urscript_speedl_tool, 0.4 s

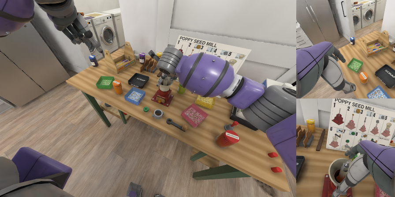R 97 347 434, -22 94 26, 76 0 65, 96, tips 15 -10 124, 24 104 125, 7 104 125, -10 40 66. L -197 144 371, 22 94 27, 77 0 -64, 44, tips 15 -6 124, 15 -87 125, 6 -44 74, -10 -40 66. Base. Head 18 49. Camera 502, 0 76 65, 100 0 0

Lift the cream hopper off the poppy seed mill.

speedl(in_tool([-0.010, -0.001, 0.028, 0.00, 0.00, 0.00]), a=5) # right
rq_move(0) # right
set_thumb([0.000, 0.000, 0.000]) # right
set_index([0.000, 0.000, 0.000]) # right
set_middle([0.000, 0.000, 0.000]) # right
set_ring([0.000, 0.000, 0.000]) # right
speedl(in_tool([0.000, 0.000, 0.000, 0.00, 0.00, 0.00]), a=5) # left
rq_move(137) # left
set_thumb([0.000, 0.000, 0.000]) # left
set_index([0.000, 0.000, 0.000]) # left
set_middle([0.000, 0.000, 0.000]) # left
set_ring([0.000, 0.000, 0.000]) # left
set_base([0.000, 0.000, 0.000])
set_head([0.00, 0.00])
